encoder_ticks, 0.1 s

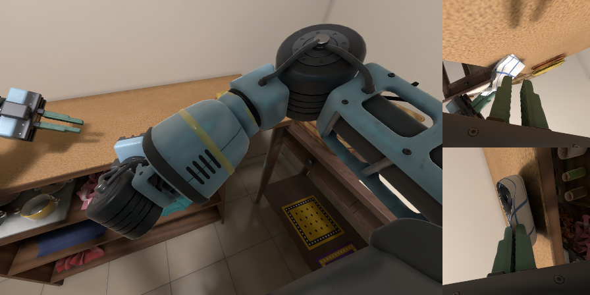R joints 140 -1 -111 108 32 -95 -152, 565 58 908, 94 -1 -33, -33 1 -94, 2. L joints 124 33 -87 40 -32 87 -124, 679 224 927, -3 -87 -50, 78 -34 53, 13. Torso joints 288. Base. Head -19 45. Camera 227 -26 1191, 67 -23 -70, -32 -95 0
3636,2042,786,3278,2416,972,319,2,3461,2428,1058,2505,1681,3038,633,13,288,0,0,2048,1834,2557

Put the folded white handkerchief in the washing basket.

3709,2084,855,3294,2594,965,283,1,3461,2427,1058,2503,1681,3038,633,13,288,0,0,2048,1835,2557
